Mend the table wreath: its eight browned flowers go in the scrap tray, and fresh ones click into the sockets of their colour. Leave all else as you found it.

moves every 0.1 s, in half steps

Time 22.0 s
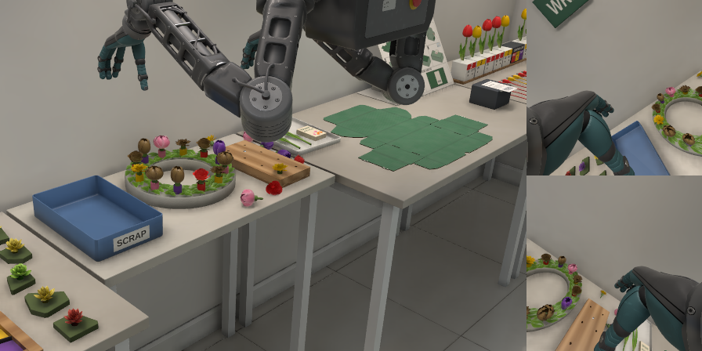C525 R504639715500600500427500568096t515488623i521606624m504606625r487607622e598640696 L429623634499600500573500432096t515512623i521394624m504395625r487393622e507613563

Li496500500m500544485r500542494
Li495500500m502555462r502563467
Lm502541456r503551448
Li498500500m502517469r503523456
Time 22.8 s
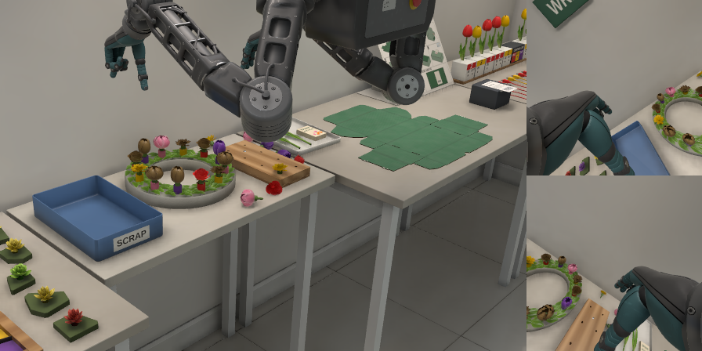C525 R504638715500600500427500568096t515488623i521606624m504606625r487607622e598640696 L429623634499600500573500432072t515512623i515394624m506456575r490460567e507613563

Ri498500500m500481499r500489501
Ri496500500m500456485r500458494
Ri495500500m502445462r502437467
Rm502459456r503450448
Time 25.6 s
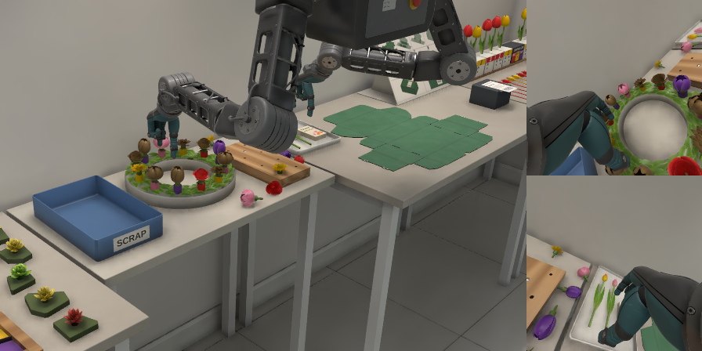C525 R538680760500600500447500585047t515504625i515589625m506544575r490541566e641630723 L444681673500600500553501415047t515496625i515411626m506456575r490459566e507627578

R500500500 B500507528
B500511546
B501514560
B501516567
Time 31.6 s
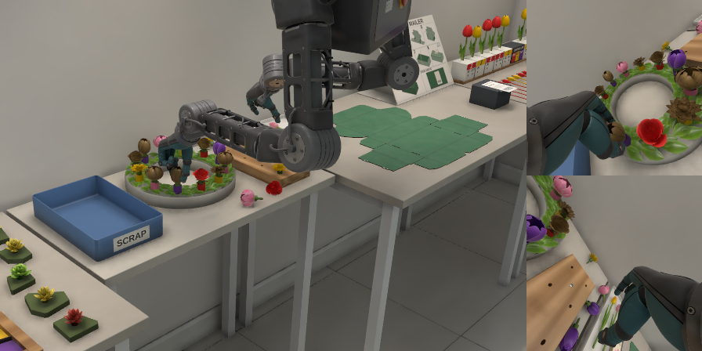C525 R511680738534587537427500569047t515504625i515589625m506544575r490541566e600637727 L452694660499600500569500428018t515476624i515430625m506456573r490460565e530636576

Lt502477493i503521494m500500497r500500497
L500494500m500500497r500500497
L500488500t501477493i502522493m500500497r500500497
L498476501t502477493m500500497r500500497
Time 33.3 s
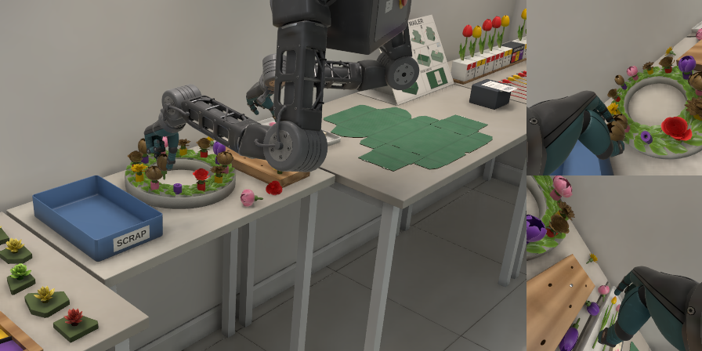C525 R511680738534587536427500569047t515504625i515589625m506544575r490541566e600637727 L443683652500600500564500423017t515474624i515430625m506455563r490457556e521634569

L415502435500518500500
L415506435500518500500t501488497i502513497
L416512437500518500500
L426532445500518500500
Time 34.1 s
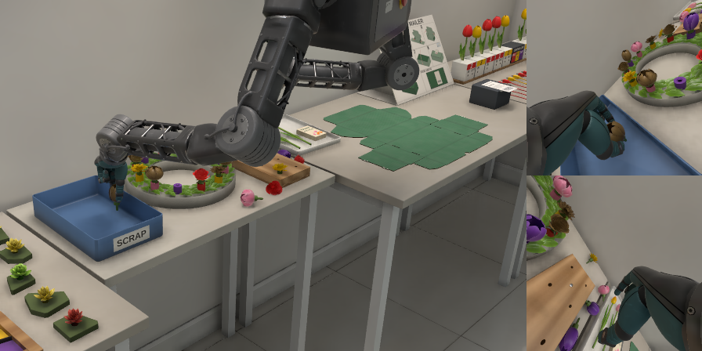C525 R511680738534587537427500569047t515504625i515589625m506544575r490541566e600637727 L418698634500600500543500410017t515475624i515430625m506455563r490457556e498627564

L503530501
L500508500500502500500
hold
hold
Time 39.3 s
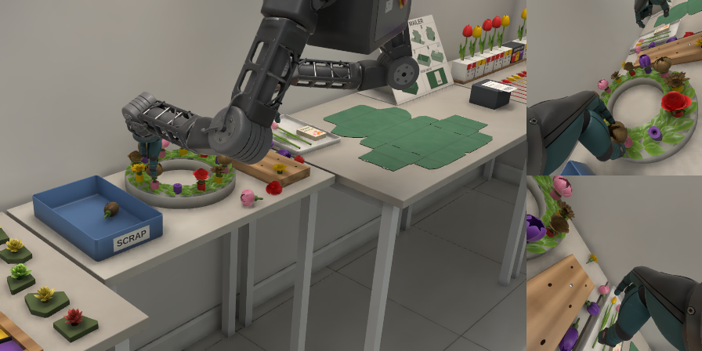C525 R511680738534587537427500569047t515504625i515589625m506544575r490541566e600637727 L437691663500600501507501400022t515478624i515426625m506456568r490460561e495631573

L500454500m500500497
L500460500m500500497r500499497
L500478500
L500494500m500499498r500499498
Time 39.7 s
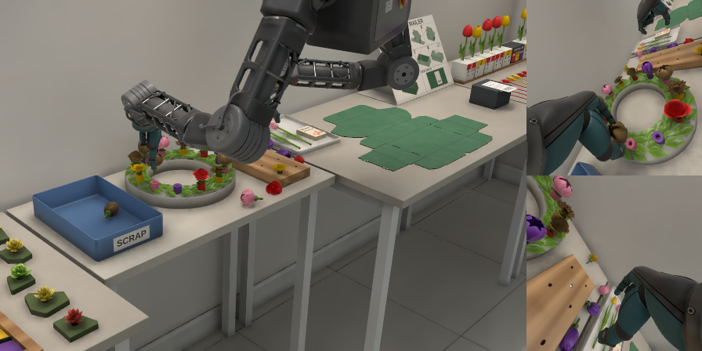C525 R511680738534587537427500569047t515504625i515589625m506544575r490541566e600637727 L437684663500600500507500400023t515479624i515426625m506456565r490459558e494629571

hold
hold
L477496489t501484496i502518496m500499499r500499499
L451492477t501485497i502517497
L424492464t501486497i502516497m500500499r500499499
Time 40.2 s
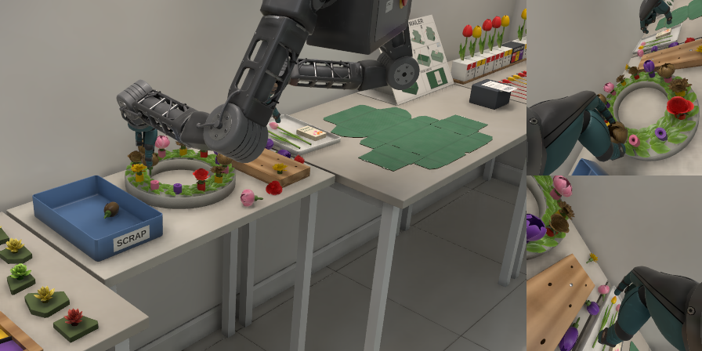C525 R511680738534587537427500569047t515504625i515589625m506544575r490541566e600637727 L433684661500600500507500400024t515479624i515426625m506455563r490458556e492628571

L413496458t501487497i502515497
L407500456
L405502455i502514497
L407510456498500501500t501487498
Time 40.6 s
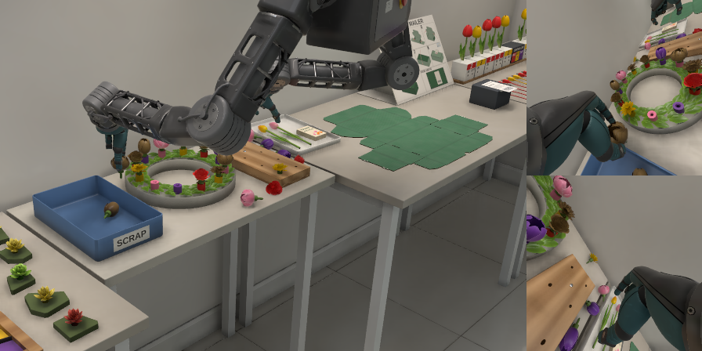C525 R511680738534587537427500569047t515504625i515589625m506544575r490541566e600637727 L415683652500600501507501400024t515479624i515426625m506455562r490457556e483625573

L413522458i501513498
L431548469t501488498
L454572478t501487498
L480582490
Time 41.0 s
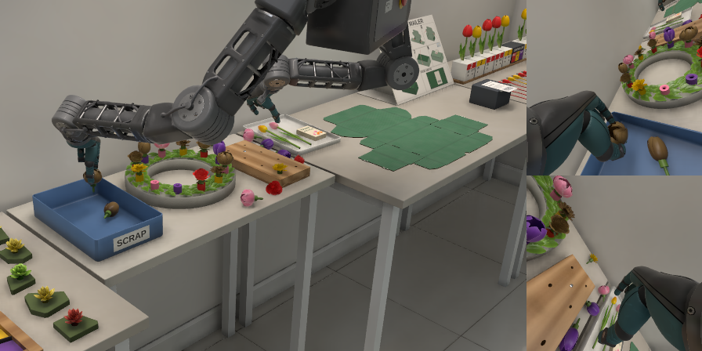C525 R510680738534587537427500569047t515504625i515589625m506544575r490541566e600637727 L400692645500600500507500400024t515479624i515426626m506455562r490457556e476624581

L494574496
L500544500
hold
L500500500
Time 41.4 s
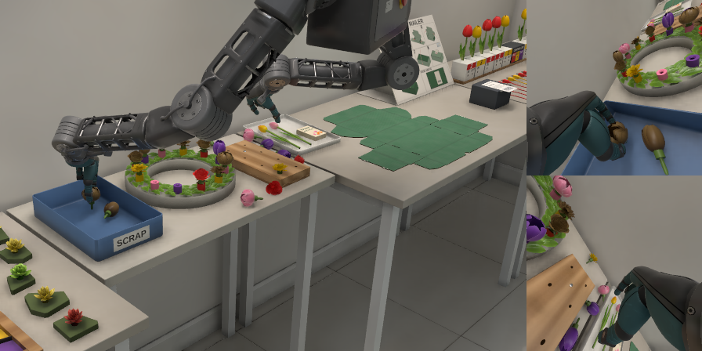C525 R511680738534587537427500569047t515504625i515589625m506544575r490541566e600637727 L399702645500600500507500400024t515479624i515426626m506455562r490457556e475625586

hold
hold
Lt501494499i501506499
Lt499500500i500501500
L500498500t500502500i500498500
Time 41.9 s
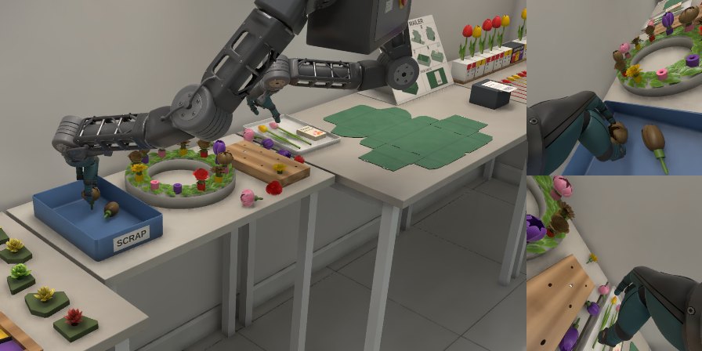C525 R511680738534587537427500569047t515504625i515589625m506544575r490541566e600637727 L399702645500600500507500400026t515481624i515425626m506455562r490457556e475625586

Lt500504500i500496500
Lt500510500i500490500m500501503r500501503
Lt500510500i500490500m500501506r500501505
Li500494500m500500507r500501505
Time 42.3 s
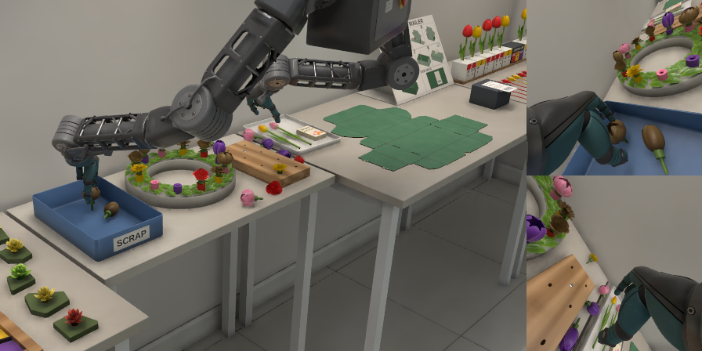C525 R511680738534587537427500569047t515504625i515589625m506544575r490541566e600637727 L400701645500600500507500400039t515490624i515415626m506456567r490458559e475625586

Lm500500506r500501506
L500498500m500500505r500501505
L500494500m500501504r500501504
L500476500500502500500t500499500
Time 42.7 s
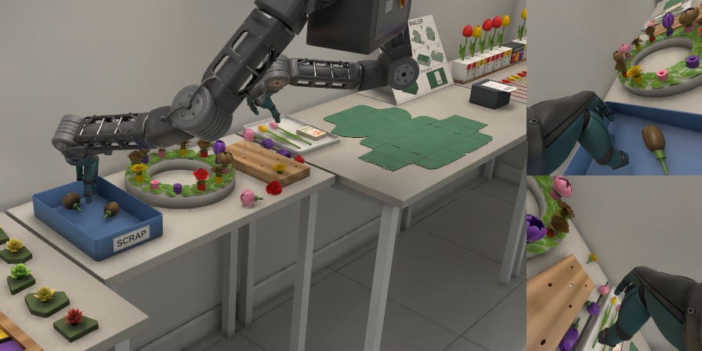C525 R511680738534587537427500569047t515504625i515589625m506544575r490541566e600637727 L400701645500600500507500400041t515492624i515415626m506456573r490460565e475625586

L500448500500506500500
L501426506500516500500m500500501r500500501
L507418519500528500500
L519430544500538500500
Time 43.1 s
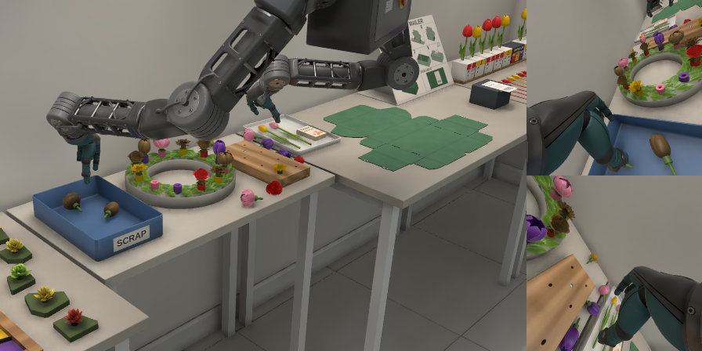C525 R511680738534587536427500569047t515504625i515589625m506544575r490541566e600637727 L401686647499600500493500400041t515491624i515415626m506457574r490460566e473622582

L533454566502540499500
L542478582502542499500
L544490585500540500500
L543496588500540500500
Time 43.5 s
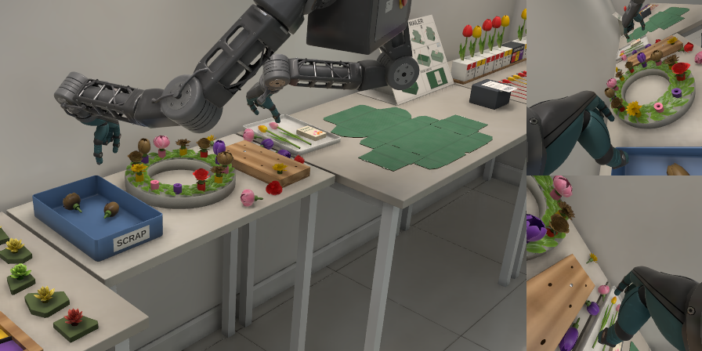C525 R511680738534587537427500569047t515504625i515589625m506544575r490541566e600637727 L409682663499600500465500406041t515491624i515415626m506457574r490460566e469621590

L543498588500540500500
L543500588499542498500
L542502586500542500500
L539510579500540500500
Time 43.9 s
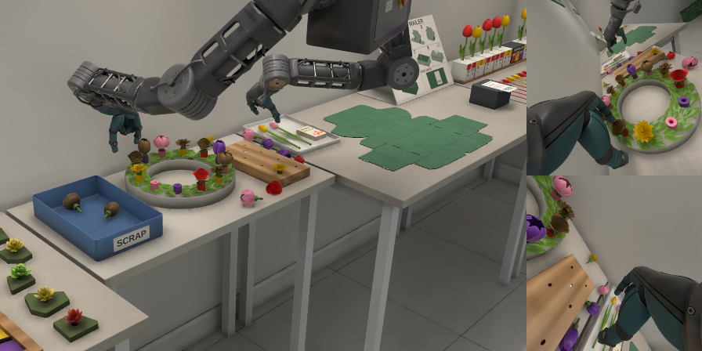C525 R511680738534587537427500569047t515504625i515589625m506544575r490541566e600637727 L417682681500600500440500420041t515491624i515415626m506457574r490460566e466620604

L535522567500536500500
L525524546500526500500
L511514523500514500500
hold
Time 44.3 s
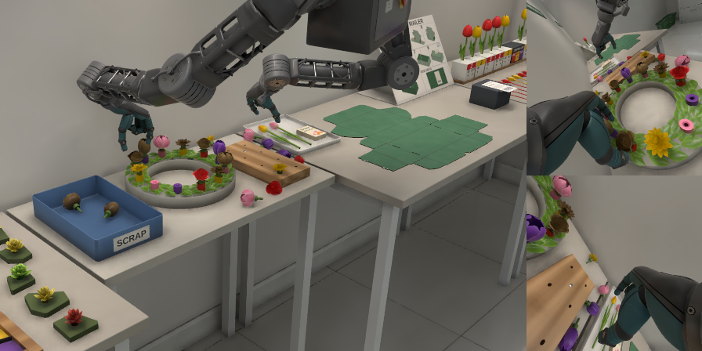C525 R511680738534587537427500569047t515504625i515589625m506544575r490541566e600637727 L421686689500600500428500431040t515491624i515415626m506457574r490460566e464617617

hold
hold
L499524498t500497500i500504500
L498546496
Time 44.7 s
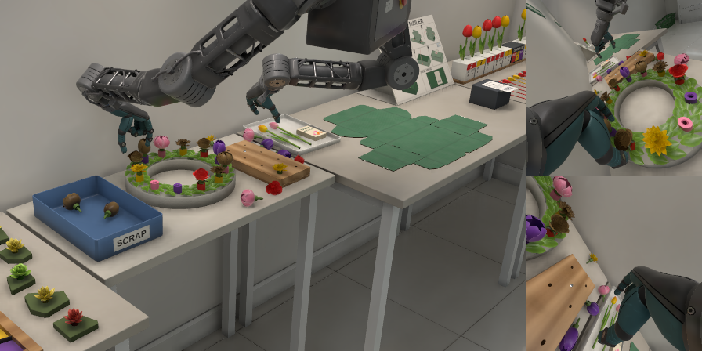C525 R511680738534587537427500569047t515504625i515589625m506544575r490541566e600637727 L421689688500600500428500430038t515490624i515417626m506457574r490460566e464617617

L499550498t501500500i500499500
L498536501t500495500i500503500m500500499r500500499
L498520501t500501500i500500499m500499500r499500500
Lt500496500i500506500m500500499r500500499
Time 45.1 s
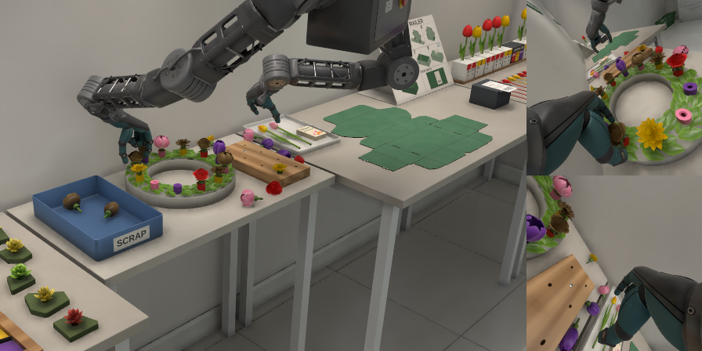C525 R511680738534587537427500569047t515504625i515589625m506544575r490541566e600637727 L421695689500600500428500430035t515488624i515419625m506456574r490460566e465616622

L500502500t500501500i500499500m500500501r500500501
Li500499500
Lt500501500i500498500
Lt500488500i500512500
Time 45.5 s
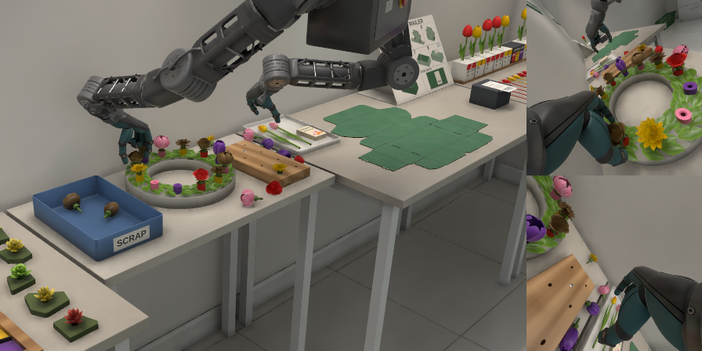C525 R511680738534587537427500569047t515504625i515589625m506544575r490541566e600637727 L421695689500600500428500430035t515487624i515419625m506456575r490460567e465616622

Lt500488500i500512500
Lt500489500i500512500
Lt500498499i500504499m500500499r500500499
Lt500495498i501507498m500500497r500500497
hold
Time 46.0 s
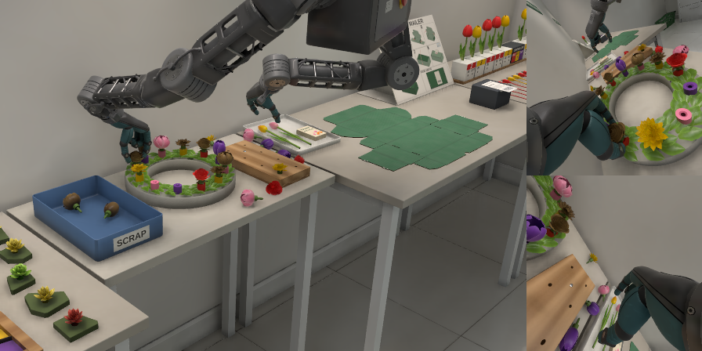C525 R511680738534587537427500569047t515504625i515589625m506544575r490541566e600637727 L421695689500600500428500430020t515478624i515429625m506456573r490460565e465616622

L500498500t500493499i501508499m500500497r500500497
L500492500i501507499m500500497r500500497
L500488500m500500497r500500497
L497486499t501493499m500500497r500500497
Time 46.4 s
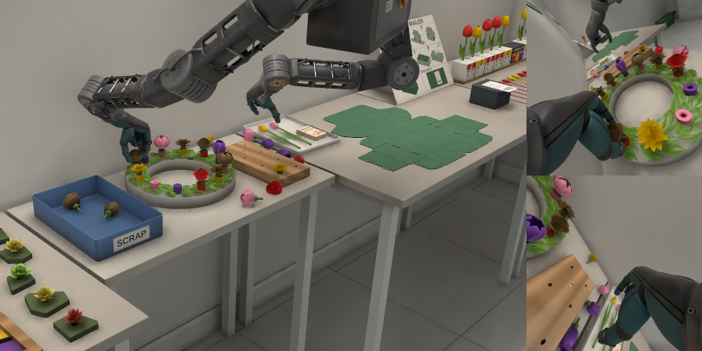C525 R511680738534587537427500569047t515504625i515589625m506544575r490541566e600637727 L421694689500600500428500430018t515477624i515431625m506456569r490460561e465616621

L499484498t501493499i500506499m500500497r500500497
L500478500m500500497r500499498
L500468500m500500497r500499498
L500460500i501507499m500499498
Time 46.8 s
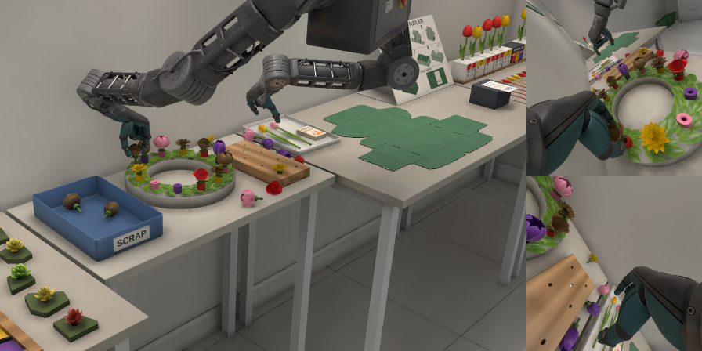C525 R511680738534587536427500569047t515504625i515589625m506544575r490541566e600637727 L421690689500600500428500430018t515476624i515431625m506456566r490459558e465617619

L500466500
L500480500
hold
hold
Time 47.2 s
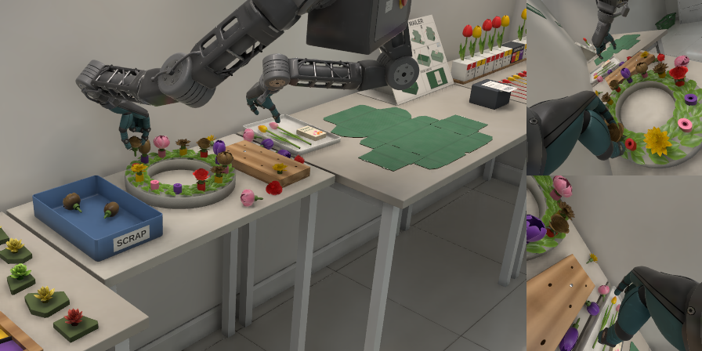C525 R511680738534587537427500569047t515504625i515589625m506544575r490541566e600637727 L421685689500600500428500430018t515476624i515432625m506455565r490459558e464617616

hold
L487496473500490500500
L471492445500478500500
L458494414500470500500
